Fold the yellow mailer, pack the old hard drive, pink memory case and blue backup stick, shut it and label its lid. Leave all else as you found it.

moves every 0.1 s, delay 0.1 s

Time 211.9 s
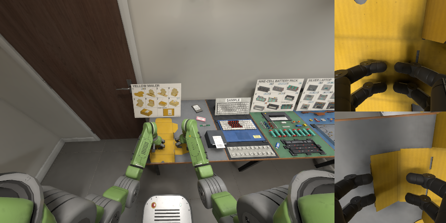C548 R532691342498600500400498499049t519467631i518532631m482532631r482468631e546634266 L482698342512599500401512499010t518513630i518487630m482487630r482513630e456640267

R484492499500500512500 Lr500504503
R481497498500500507500t500506501r500502500
R483507498499501504500
R491515500t500501501r500499501
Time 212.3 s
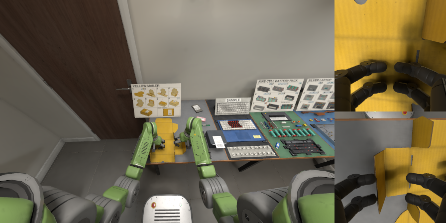C548 R526687341482598500402482499043t519472631i518532631m482532631r482470630e547634266 L482698342512599500401512500010t518513631i518487630m482487630r482513631e456640267

R493507500t500499501r500498501
R489488499501500501500t500498500
R482476499501500503500t500498500 Lr500505503
R477476500500500504500t500498500r500499500
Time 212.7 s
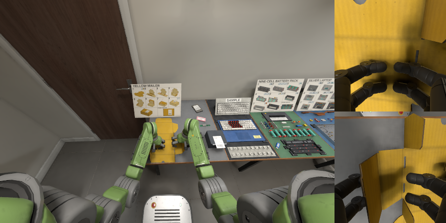C548 R522688341481598500402481500045t519471632i518532631m482532631r482469631e546634266 L482698341512599500401512500010t518512631i518487630m482487630r482512630e456640267

R473480500500500505500t499498500 Lt500502502r500505503
R470485500500500505500
R484485500499500502500
R507482500500500497500 Lt500503502
